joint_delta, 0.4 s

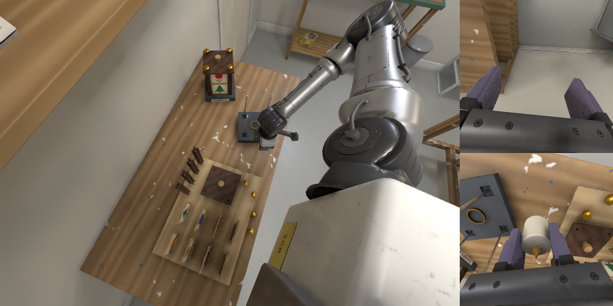R joints 38 86 -94 132 44 -55 33, 209 -394 170, -1 0 -100, -48 88 0, 37. L joints 76 101 -103 122 77 -66 23, 279 518 287, 0 0 -100, 0 100 0, 94. Torso joints 617. Base. Head -62 68. Camera 186 -50 861, 17 -33 -93, -89 -46 0

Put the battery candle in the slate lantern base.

R558591577448713498290494 L500500500500500500501500 B500500500
